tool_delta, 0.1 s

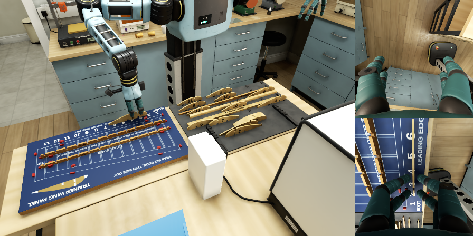R -187 565 695, 1 100 0, -38 0 92, 12, tips 19 -14 131, 19 14 131, -19 14 131, -19 -14 131. L 668 371 1198, 0 100 0, -83 0 -55, 112, tips 19 66 131, 19 -66 131, -19 -66 131, -19 66 131. Base. Camera 1482, -2 66 75, 100 3 0

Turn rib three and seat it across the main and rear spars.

R500499509500500500499t500500500i500500500m500500500r500500500 L500500500 B500500500
